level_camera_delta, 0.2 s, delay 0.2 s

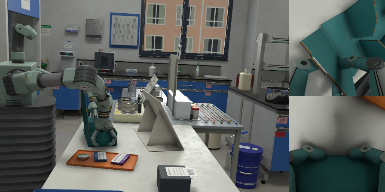R -192 534 1472, 1 100 -5, -97 2 23, 51, tips 0 -33 133, 30 17 135, -29 17 134. L -286 513 1775, 15 82 -55, 24 -57 -79, 1, tips 0 11 132, 6 -4 133, -6 -4 132. Base. Camera 1389, 1 17 98, 100 -5 0

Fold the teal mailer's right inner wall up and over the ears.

R499510499497500500512t500500500i500501500m486509509 L508485479559500517499t500490492i487509486m516510486
